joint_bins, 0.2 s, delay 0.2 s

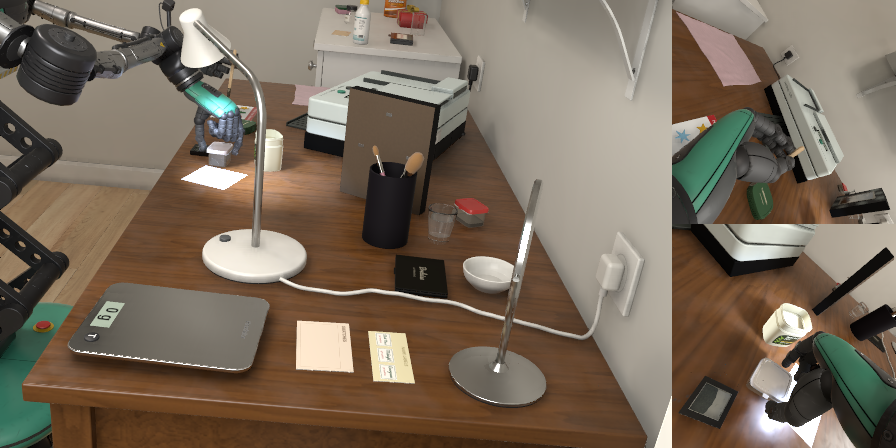R joints 71 16 -86 96 26 -85 86, 506 49 39, 1 1 -100, 100 -9 1, 33, tips 15 14 125, 15 80 126, 6 44 74, -10 40 66, -21 39 59. L joints -35 47 23 116 -6 4 153, 476 379 142, 71 -70 -3, -68 -71 19, 0, tips 15 -42 124, 24 -54 125, 6 -54 125, -11 -43 56, -22 -42 51. Torso joints 220. Base. Camera 737 -1382 529, 1 91 -41, 100 3 9

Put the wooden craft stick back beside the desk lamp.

132 135 132 145 130 119 126 88 128 128 128 128 128 128 128 128 128 128 128 128 128 128 128 128 128 128 128 128 128 128 0 128 128 128 128 128 128 128 128 128 128 128 128 128 128 128 128 128 128 128
